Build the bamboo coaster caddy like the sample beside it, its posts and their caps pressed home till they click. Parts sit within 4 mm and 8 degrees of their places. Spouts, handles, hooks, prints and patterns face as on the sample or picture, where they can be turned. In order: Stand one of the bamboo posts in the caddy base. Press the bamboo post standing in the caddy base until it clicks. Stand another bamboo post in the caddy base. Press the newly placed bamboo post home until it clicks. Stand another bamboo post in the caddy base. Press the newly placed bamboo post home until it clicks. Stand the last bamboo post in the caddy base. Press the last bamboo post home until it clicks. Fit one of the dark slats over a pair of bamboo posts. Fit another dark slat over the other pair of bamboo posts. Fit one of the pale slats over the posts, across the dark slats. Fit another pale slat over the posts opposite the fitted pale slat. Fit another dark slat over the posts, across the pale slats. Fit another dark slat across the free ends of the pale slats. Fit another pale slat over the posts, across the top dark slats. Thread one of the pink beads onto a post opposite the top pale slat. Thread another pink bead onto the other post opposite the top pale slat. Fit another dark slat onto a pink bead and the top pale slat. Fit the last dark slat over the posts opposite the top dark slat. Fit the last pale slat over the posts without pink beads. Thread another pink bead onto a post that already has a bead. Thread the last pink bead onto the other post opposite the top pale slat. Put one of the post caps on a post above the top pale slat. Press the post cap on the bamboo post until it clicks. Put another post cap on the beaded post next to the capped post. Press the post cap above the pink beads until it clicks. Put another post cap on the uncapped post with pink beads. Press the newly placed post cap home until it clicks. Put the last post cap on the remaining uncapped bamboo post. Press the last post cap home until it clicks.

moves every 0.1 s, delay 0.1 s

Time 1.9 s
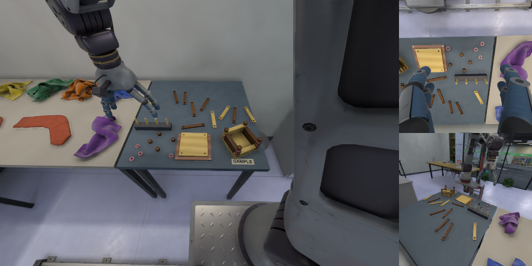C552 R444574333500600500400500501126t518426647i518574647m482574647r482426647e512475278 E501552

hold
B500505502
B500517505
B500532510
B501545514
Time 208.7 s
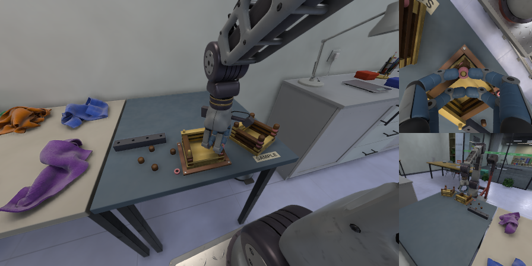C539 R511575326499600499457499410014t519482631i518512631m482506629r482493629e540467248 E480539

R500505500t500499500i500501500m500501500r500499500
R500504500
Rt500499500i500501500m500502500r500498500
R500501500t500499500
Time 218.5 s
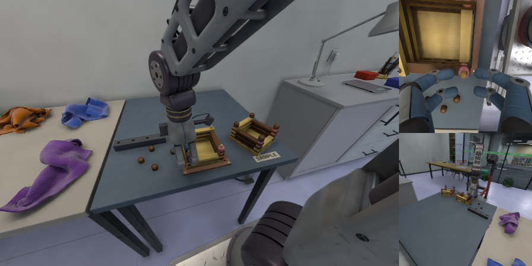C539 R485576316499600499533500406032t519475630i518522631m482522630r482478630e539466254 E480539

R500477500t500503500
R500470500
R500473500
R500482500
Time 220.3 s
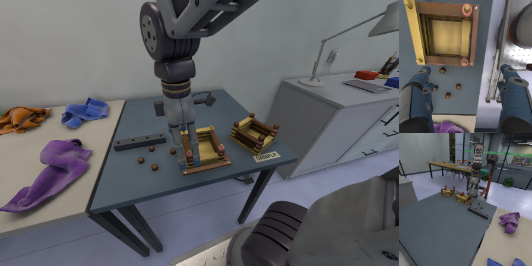C539 R485562316499600499533500406126t519427647i518574647m482574647r482426647e544467249 E480539

R499499501t500512500i500492500m500493500r500507500
R498500502t500512500i500490500m500490500r500510500
R496503503500501500500t500508499i500490499m500490499r500510499
R494505505t500506499i500490499m500490499r500510499
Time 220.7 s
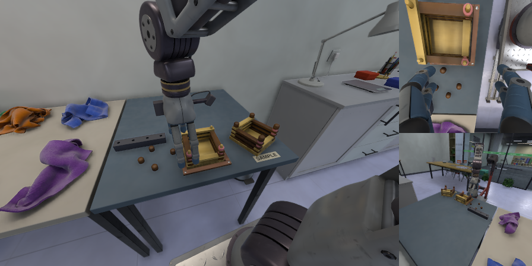C539 R485562316500600499533500405111t519439647i518565647m482565647r482435647e543467250 E480539

R493507507500502500500t500504500i500490500m500490500r500510500
R492509508t500504500i500490500m500489500r500511500
R490511509500502500500t500505500i500489500m500489500r500511500
R488512511501503500500t500506500i500489500m500488500r500512500
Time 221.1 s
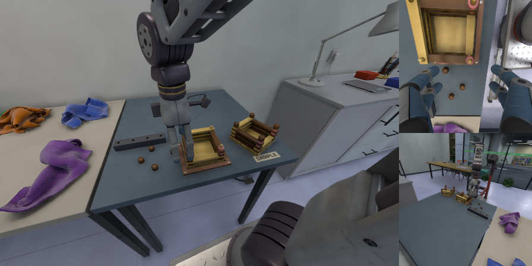C539 R482565319500600499531499405095t519444647i518555647m482554647r482445647e540466254 E480539

R487513512501503500500t500507500i500489500m500488500r500511500
R487513512500503500500t500508500i500489500m500488500r500512500
R488513512500503500500t500508500i500488500m500488500r500512500
R488513512500503500500t500508500i500490500m500495500r500505500
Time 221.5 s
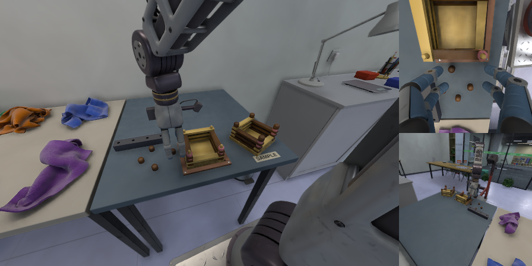C539 R476571324500600500526500404074t519452647i518542647m482540647r482459647e533466261 E480539

R488512511t500508500i500495500m500495500r500505500
R488511510500502501500t500509500i500496500m500497500r500504500
R490510509500502501500t500501500i500498500m500499500r500501500
R492508508500502500500t500503500i500492499m500493499r500507499
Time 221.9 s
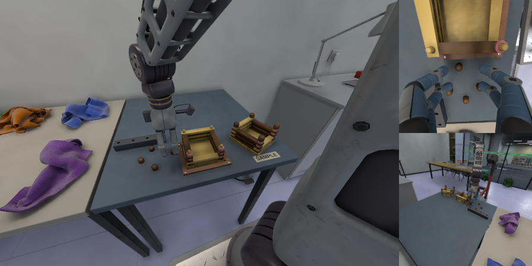C539 R470577329500600499522499403053t519464647i518533647m482533647r482467647e526467269 E480539

R494507506i500499500m500499500r500501500
R496505504501501500500t500505500
R497503503t500501500i500501500m500500501r500501500
Rt500504499i500495499m500494499r500506499
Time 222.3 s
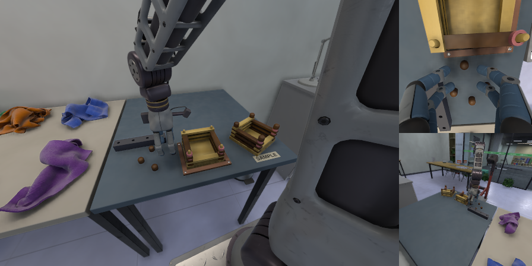C539 R468579331500600500521500402049t519465647i518530647m482531646r482469647e523468272 E480539

Rt500502500i500501500m500501500r500499500
R500500500m500502500
hold
hold
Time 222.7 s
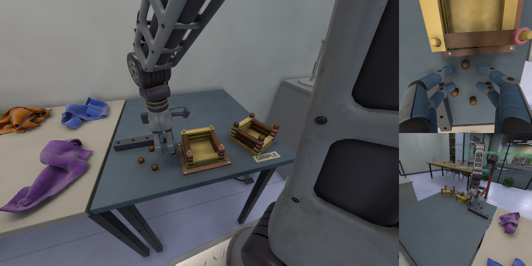C539 R468579332500600500521500402045t519468646i518529647m482530646r482470646e523468272 E480539

hold
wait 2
R500508500t500503500i500496500m500496500r500503500
R500515500t500507500i500493500m500493500r500507500
R501516499499501500500t500510500i500490500m500490500r500510500
